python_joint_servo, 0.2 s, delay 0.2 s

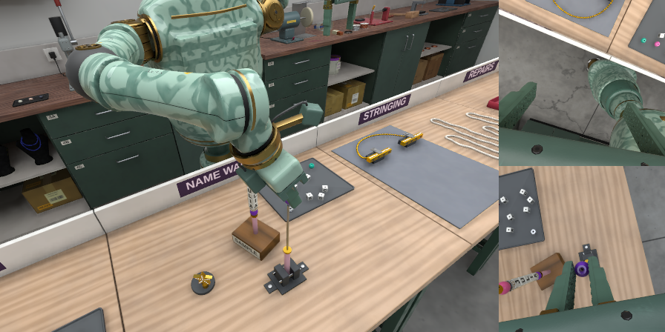R joints 98 33 -93 55 -93 92 -90, 621 -221 250, 6 42 -91, 99 -15 -1, 18. L joints 22 133 0 130 162 -93 56, 283 350 395, 0 0 -100, 0 -100 0, 110. Torso joints 372. Base. Camera 858 -472 564, -65 48 -59, 63 78 -7
right.servo_j([1.704, 0.580, -1.627, 0.963, -1.618, 1.612, -1.564])
right.gripper.move(0.018)
left.servo_j([0.383, 2.328, -0.008, 2.277, 2.825, -1.616, 0.983])
left.gripper.move(0.110)
torso.move(0.372)
base.move(0.000, 0.000, 0.000)

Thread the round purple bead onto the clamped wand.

right.servo_j([1.643, 0.576, -1.620, 0.956, -1.616, 1.552, -1.561])
right.gripper.move(0.014)
left.servo_j([0.380, 2.328, -0.007, 2.275, 2.824, -1.616, 0.982])
